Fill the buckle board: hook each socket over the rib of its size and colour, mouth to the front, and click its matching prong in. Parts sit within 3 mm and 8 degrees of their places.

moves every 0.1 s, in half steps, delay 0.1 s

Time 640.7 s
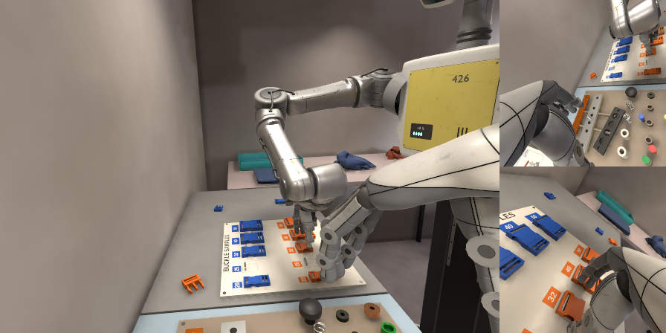C514 R538592416499600504490496599062t512512634i526590635m507590635r489543571e521501455 L537539295500600500574500433104t509510633i525388635m506387635r489387631e641484265

R432480474498446499500
R423488469498438499500
R419494470498434499500
R419498470498432501500
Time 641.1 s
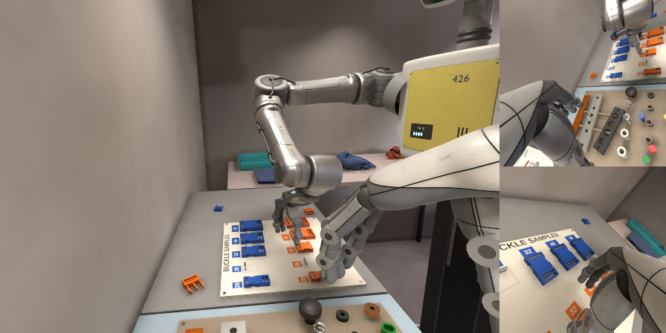C514 R524588410499600503454497589062t512512634i526590635m507590635r489543571e520492453 L537539295500600500575500433104t509510633i525388635m506387635r489387631e641484265

R419498468498432501500
R419498468498434501500
R418498468498434501500
R417498470498432499500
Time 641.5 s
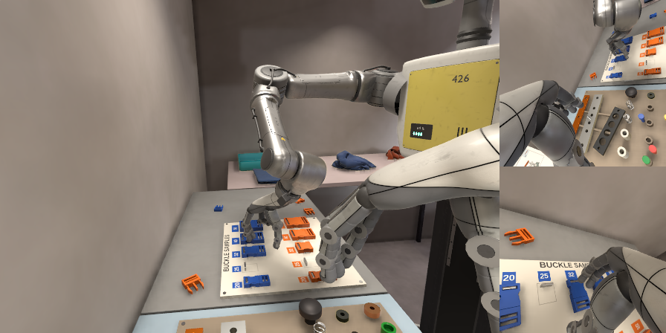C514 R507587402499600502417498556062t512512634i526590635m507590635r489543571e520485455 L537539295500600500574500433104t509510633i525388635m506387635r489387631e641484265

R419498470498432499500
R417498470498432501500
R418502468498432501500
R419508468498434499500
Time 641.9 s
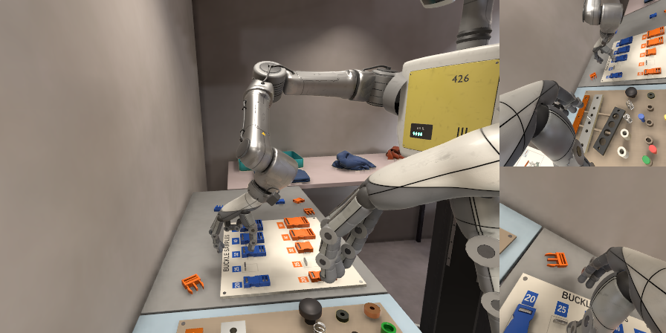C514 R489587395499600501400499509062t512512634i526590635m507590635r489543571e520482461 L537539295500600500575500433104t509510633i525388635m506387635r489387631e641484265

R419516468499434498500
R423522471496438499500
R430524475496444499500
R447522482496458501500
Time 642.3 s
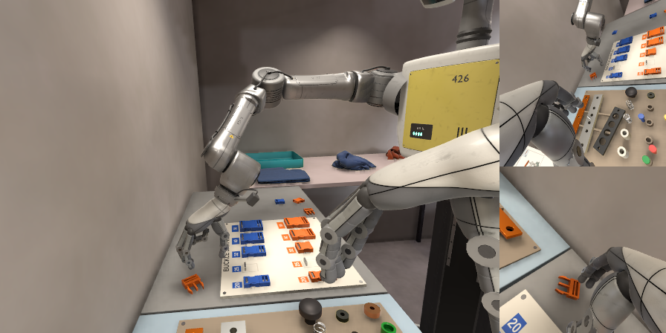C514 R472591388501600502408501461062t512512634i526590635m507590635r489543571e519488464 L537539295500600500575500433104t509510633i525388635m506387635r489387631e641484265

R470516490495474503500
R486512498
R498504501498496501500
R501500502
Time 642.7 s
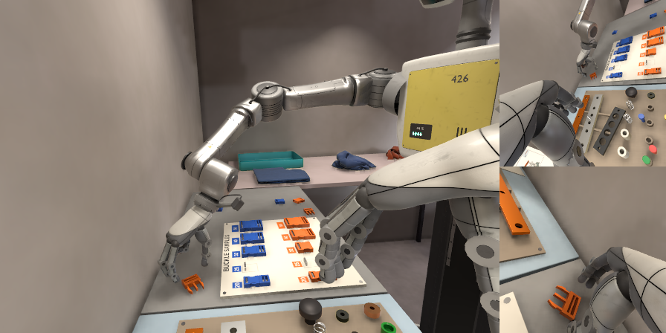C514 R463595385500600501418501442062t512512634i526590635m507590635r489543571e519497464 L537539295500600500574500433104t509510633i525388635m506387635r489387631e641484265

hold
hold
hold
hold
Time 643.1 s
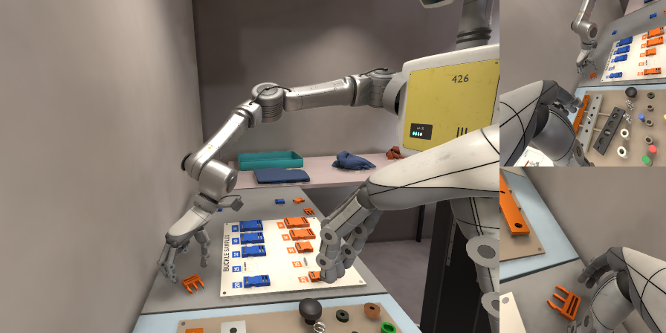C514 R463595385500600501419500442062t512512634i526590635m507590635r489543571e519498465 L537539295500600500574500433104t509510633i525388635m506387635r489387631e641484265

R505498503
hold
hold
hold
R504510501t501504500i500496500m500497500
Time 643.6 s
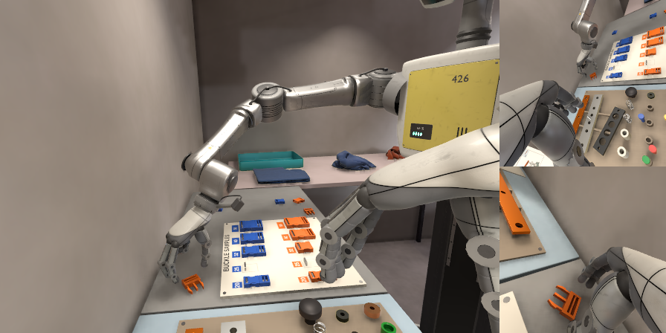C514 R464595385500600500419500442062t512512634i526590635m507590635r489543571e519498465 L537539295500600500574500433104t509510633i525388635m506387635r489387631e641484265

R504520501498500499500t501505500i500495500m500495500
R503522503t501505500i500495500m500495500
R501518502t501504500i500495500m500495500
R502514501t501504500i500495500m500495500
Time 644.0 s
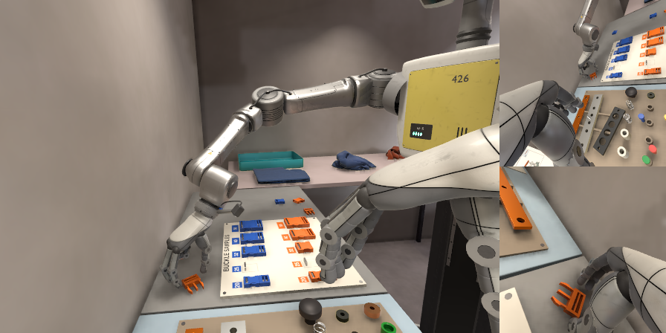C514 R464599385500600500419500442052t513517634i526584635m507585635r489543571e519501464 L537539295500600500575500433104t509510633i525388635m506387635r489387631e641484265

R504510501i500495500m500495500
Rt501503500i500496500m500495500
R503498503500502500500t501503500i500496500m500495500
R501498502t501504500i500496500m500495500
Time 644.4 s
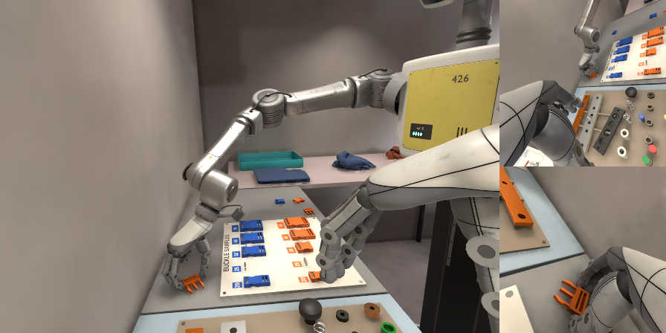C514 R464601385500600500419500442041t514521634i526578635m507578635r489543571e520503464 L537539295500600500574500433104t509510633i525388635m506387635r489387631e641484265

Ri500496500m500495500
Rt500499500i500496500m499500500
R503496503t501516497i499494499m499493498r500500499
R503488503t503534490i498486496m499485494r500500497
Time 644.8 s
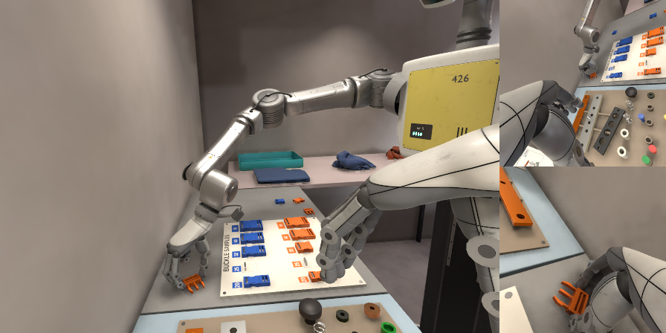C514 R463601385500600500418500442038t514521634i526575635m507575635r489543571e520503463 L537539295500600500574500433104t509510633i525388635m506387635r489387631e641484265

R503478503t505546482i497479493m499479491
R507464504t505543483r500500497e498472501
R513454506500506500500t505544482i498476492m500477490r500500497e498456501
R532450511500520500500t505544482i498476492r500500497
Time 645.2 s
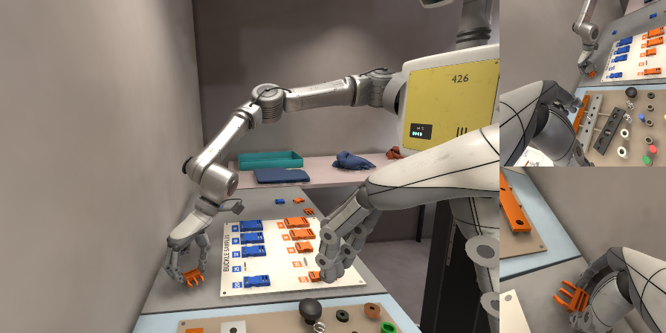C514 R464596385500600500418500443034t514525634i525575635m506575635r489543567e519499464 L537539295500600500574500433104t509510633i525388635m506387635r489387631e641484265

R555454521500532500500t505544481r500500497
R577464529501548498500t505544481i496477492r500501497
R594478535502560499500t505544481r500501497
R601490539502566501500t505544481
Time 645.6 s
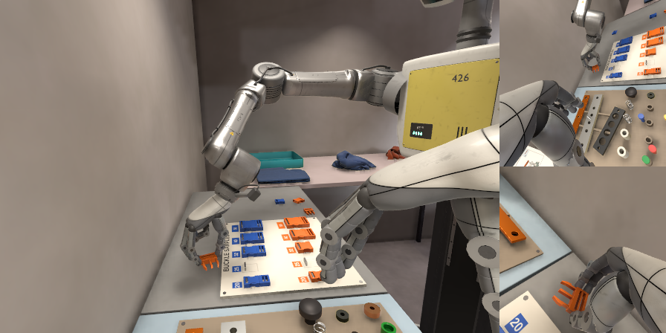C514 R477587389500600499405500468033t514525634i526574635m508575635r489544563e519483464 L537539295500600500574500433104t509510633i525388635m506387635r489387631e641484265

R604496538502566501500t505544481r500501498
R604500538502568499500t505544481
R604500538504568499500t505544481r500501499
R606500538504568499500t505544481r500502499
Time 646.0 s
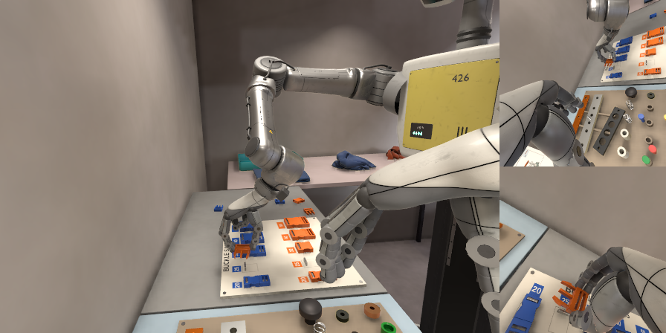C514 R498587397499600498401500517033t514525634i526574635m508575635r489545561e520479460 L537539295500600500574500433104t509510633i525388635m506387635r489387631e641484265

R606502538502568499500t505544481
R606502538503566497500t505544481
R606502538503566497500t505544481e504534470
R606502538502568499500t505544481e504536476
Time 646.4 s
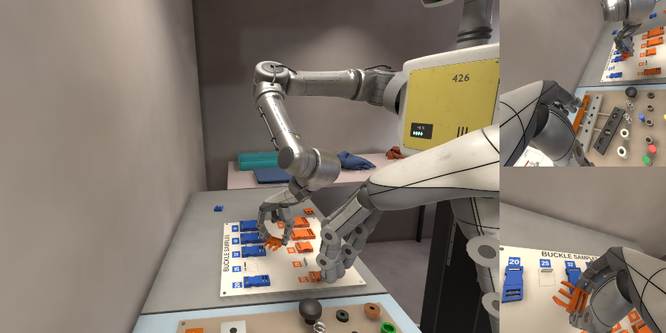C514 R520587405499600499421500562033t514525634i526574635m508575635r489547560e520483454 L537539295500600500574500433104t509510633i525388635m506387635r489387631e641484265

R606506538501568498500t505544481
R606514538501568496500t505544481
R602520537501566496500t505544481
R594528535503560497500t505544481
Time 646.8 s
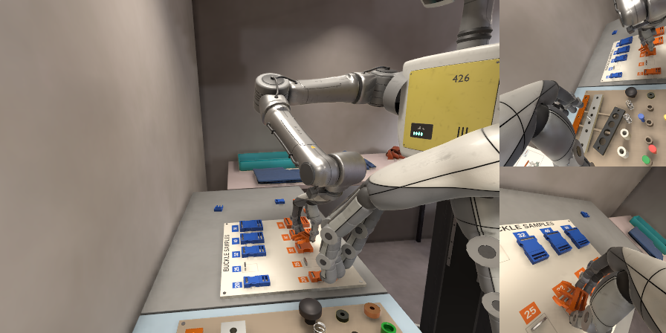C514 R542588412499600499460500592033t514525634i526574635m508575635r489547560e521492451 L537539295500600500574500433104t509510633i525388635m506387635r489387631e641484265

R579528529503550497500t505544481
R555524519501534498500t505544481
R530518510501518498500t505544481
R513508506t505544481
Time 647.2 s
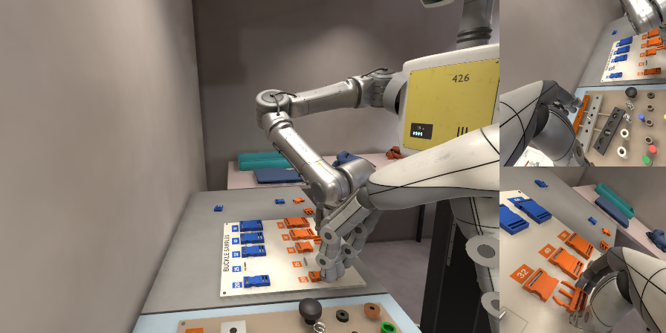C514 R556594417499600500491500600033t514525634i526574635m508575635r489547560e522504452 L537539295500600500574500433104t509510633i525388635m506387635r489387631e641484265

R505502503501502498500t505544481
Rt505544481
Rt505544481
Rt505544481
Rt505544481
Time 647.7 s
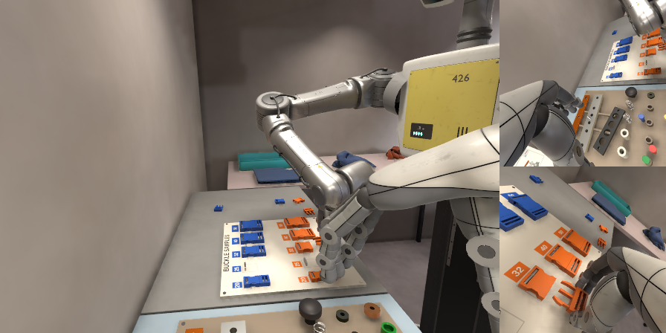C514 R557595417500600501493499600033t514525634i526574635m508575635r489547560e522506452 L537539295500600500574500433104t509510633i525388635m506387635r489387631e641484265

Rt505544481
R499500502t505544481
Rt505544481
Rt505544481
R501498502t505544481
Rt505544481
R501504502498502501500t505544481
R501514504t505544481
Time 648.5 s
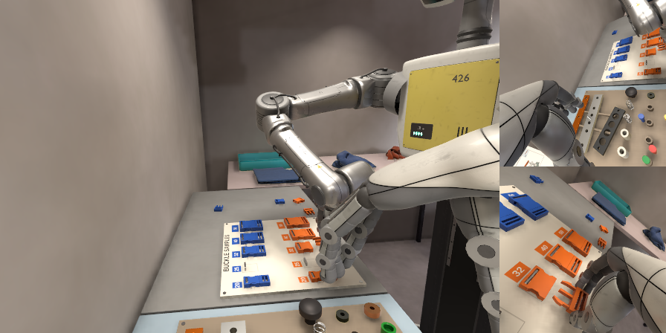C514 R556595417500600500493500600033t514525634i526574635m508575635r489547560e522506452 L537539295500600500574500433104t509510633i525388635m506387635r489387631e641484265

R499518504498502501500t505544481
R498516501t505544481
R494510500t505544481
R491504502t505544481
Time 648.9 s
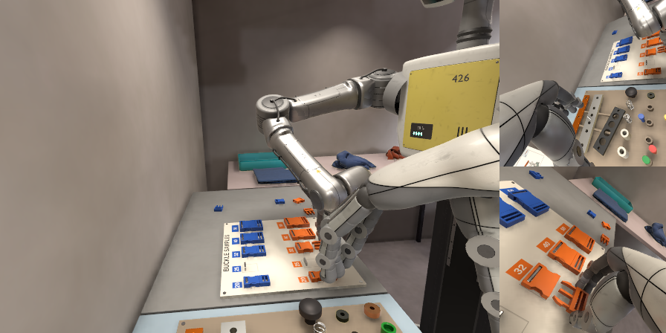C514 R556599417499600499494501600033t514525634i526574635m508575635r489547560e522508453 L537539295500600500574500433104t509510633i525388635m506387635r489387631e641484265

R485500502t505544481
R477500500t505544481
R473500499t505544481
R473498499t505544481
